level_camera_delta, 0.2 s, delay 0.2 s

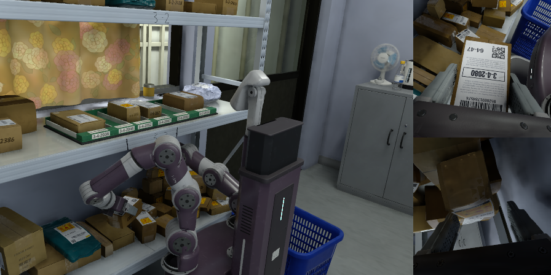R -185 773 1840, 43 70 57, -73 -10 67, 78. L -255 708 1265, 32 62 72, 91 0 -41, 79. Base. Camera 956, 2 31 95, 100 -7 0

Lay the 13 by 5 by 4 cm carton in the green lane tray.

R502512503500500501446 L500500500500500500490 B500500500
